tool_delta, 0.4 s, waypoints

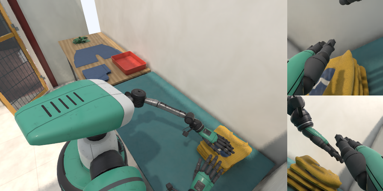R 288 802 326, 52 57 63, 42 -82 38, 30, tips 55 104 74, 27 144 97, 4 153 102, -18 144 98, -40 124 84. L 373 819 448, 30 92 -26, -72 39 57, 30, tips 55 -104 75, 27 -143 97, 4 -153 102, -18 -144 97, -40 -123 85. Base. Camera 1717, -1 66 75, 100 2 0

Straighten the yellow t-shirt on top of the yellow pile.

R501498498499500499501i500500500m500500500r500499500l500501499 L502501539504503508499t500500500i500501500m500500500r500500500 B500500500
